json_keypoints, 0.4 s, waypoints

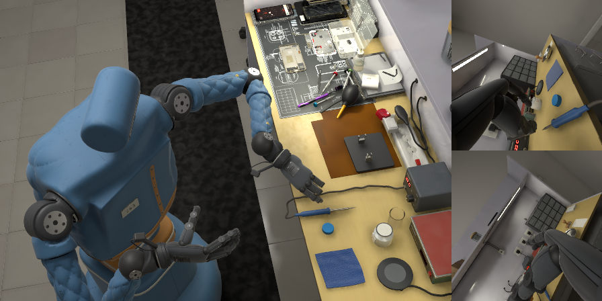R 486 -29 335, -1 100 6, 100 2 -10, 96, tips 17 -13 122, 29 106 124, 6 107 125, -18 107 121. L 573 324 97, 57 34 -75, -79 47 -39, 16, tips 17 -24 123, 26 -69 125, 6 -44 75, -13 -40 67. Camera 1028 -530 1527, -43 46 -78, 80 60 -9
{"right": {"points": [488.0, -148.4, 327.2, 428.7, -29.7, 340.2, 544.2, -27.6, 329.0], "thumb": [16.8, -12.7, 121.9], "index": [29.1, 105.9, 123.5], "middle": [5.6, 107.0, 124.6], "ring": [-18.0, 106.8, 121.1]}, "left": {"points": [504.7, 283.8, 187.1, 558.4, 332.4, 89.8, 587.0, 315.6, 103.9], "thumb": [17.0, -24.0, 123.4], "index": [25.5, -69.1, 125.1], "middle": [5.6, -44.0, 74.9], "ring": [-13.1, -40.0, 66.9]}}

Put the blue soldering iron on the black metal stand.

{"right": {"points": [487.7, -148.4, 327.3, 428.5, -29.7, 340.3, 544.0, -27.6, 329.0]}, "left": {"points": [508.4, 255.6, 169.2, 553.7, 311.6, 71.6, 582.6, 291.7, 80.2], "thumb": [17.1, -24.1, 123.3], "index": [26.1, -69.2, 125.1], "middle": [5.6, -44.0, 74.3], "ring": [-13.1, -40.0, 66.3]}}
